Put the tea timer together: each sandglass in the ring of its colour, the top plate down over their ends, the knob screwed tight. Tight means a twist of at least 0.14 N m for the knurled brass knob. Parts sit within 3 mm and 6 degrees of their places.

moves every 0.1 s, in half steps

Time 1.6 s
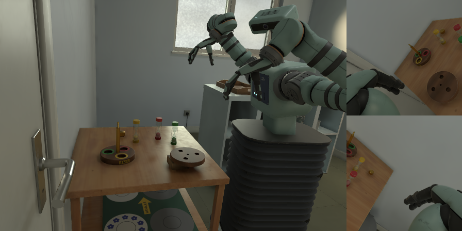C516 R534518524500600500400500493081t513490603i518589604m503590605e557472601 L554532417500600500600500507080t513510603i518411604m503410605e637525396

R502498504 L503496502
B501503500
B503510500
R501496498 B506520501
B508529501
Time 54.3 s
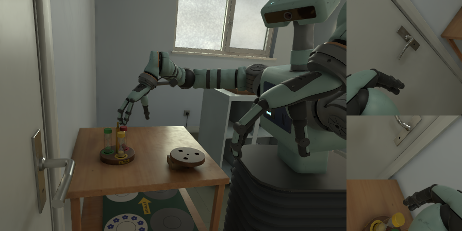C516 R478561431499600500429499430081t512490603i518586605m504589606e518536515 L538532325500600500600500509080t513510603i518411604m503410605e621526305

R586540476501534498500e501516494
R585542478499534497500e497510485
R587540479498532499500
R589534483500532500500
R588528489501534498500
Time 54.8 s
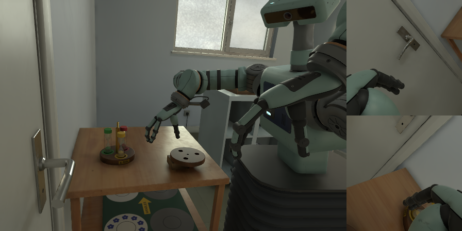C516 R501573425499600500410499456081t512489603i518586605m504589606e517537511 L537532325500600500600500509080t513510603i518411604m503410605e621526305

R581522496499530497500
R570518504498526499500
R549520508500520500500
R528524507501512498500
R514516504499506497500
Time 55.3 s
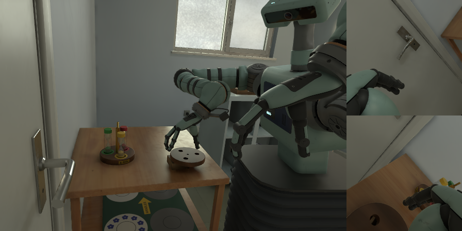C516 R515579426500600500404500473081t512489603i518586605m504589606e516535504 L538532324500600500600500509080t513510603i518411604m503410605e621526305

hold
hold
hold
R502506504
R502516504
R502520501
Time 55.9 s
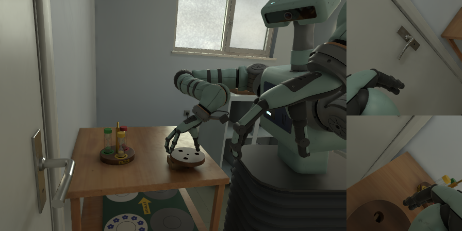C516 R515582426500600500403500474081t512489603i518586605m504589606e516537504 L538532324500600500600500509080t513510603i518411604m503410605e621526305

R502518501
R501512503
R501506503
hold
R503498502
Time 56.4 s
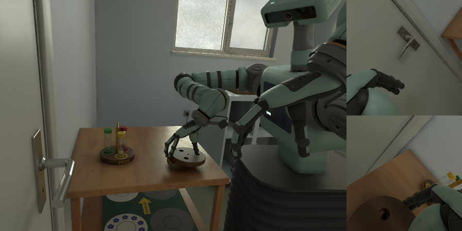C516 R515585426500600500403500474081t512489603i518586605m504589606e516539504 L538532324500600500600500509080t513510603i518411604m503410605e621526305

hold
hold
R502498501t500503501i500499500m500498500
R502500501t500505501i500497500m500496499
Rt500501500i500498500
Ri500503499m500496500
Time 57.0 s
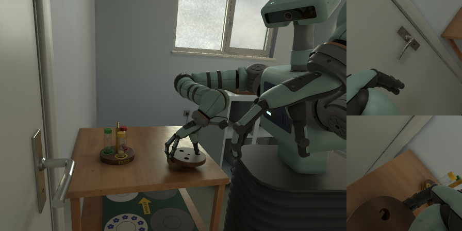C516 R515586426500600500403500474081t512489603i518583606m504585605e516540504 L538532324500600500600500509080t513510603i518411604m503410605e621526305

Rm500494500
hold
Rm500495500
Rt500507502m499500500
Rt500516503i500497501m500497500
Rt501524503i499491502m500494500
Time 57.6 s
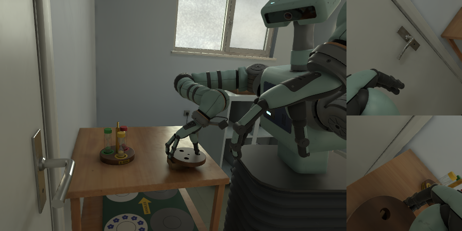C516 R515586426500600500403500474080t512491603i518585606m503582605e516540504 L538532324500600500600500509080t513510603i518411604m503410605e621526305

Rt501528502i499486502m500490500
Rt501526502
R501496503m500489500
R499482502t500524502
R496466502m501489500e498484499
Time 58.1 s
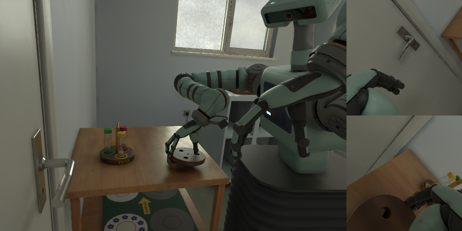C516 R515584426500600500403500474076t513494604i517583606m503582605e516539504 L537532324500600500600500509080t513510603i518411604m503410605e621526305

R486454504502490501500e500484512
R474448505502480501500
R456444509500474500500
R441444510498470499500
R432448509497468501500
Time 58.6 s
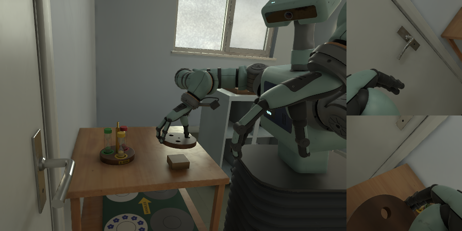C516 R505571427501600500410501456076t512494604i518583606m504582605e517535511 L538532325500600500600500509080t513510603i518411604m503410605e621525305

R429450510499466502500
R428454509502466501500
R426456508499468502500
R423460508499468502500
R421466509499466502500e497508482
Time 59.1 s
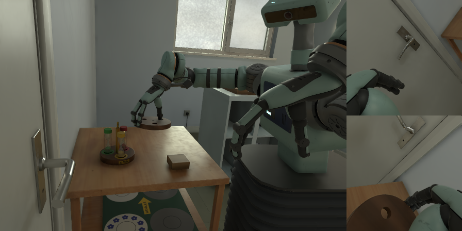C516 R484559428501600500428501430076t512494604i518583606m504582605e518534515 L538532324500600500600500509080t513510603i518411604m503410605e621526305

R420472506499466502500e494508471
R423480506501468503500t499524502i500488502e493502461
R430490505501470503500
R440500504501474503500
R457510503501482503500
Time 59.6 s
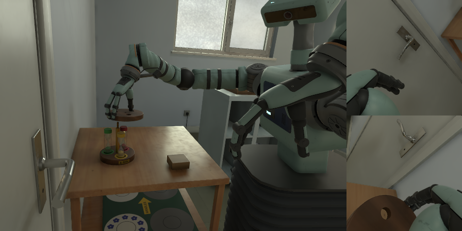C516 R463556429501600500452500412076t511494604i518583606m504582605e516535505 L537532324500600500600500509080t513510603i518411604m503410605e621526305

R476518502501488503500
R492514502
hold
R503496502
R503496502500500500500
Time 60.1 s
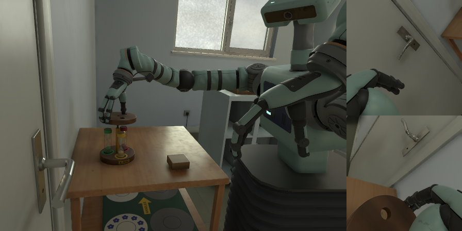C516 R459559429500600500456500410076t511494604i518583606m504582605e516536502 L538532325500600500600500509080t513510603i518411604m503410605e621526305

hold
R502496501
R500498500506496501500t501523502i499488502
R501502498511492502500
R503504499
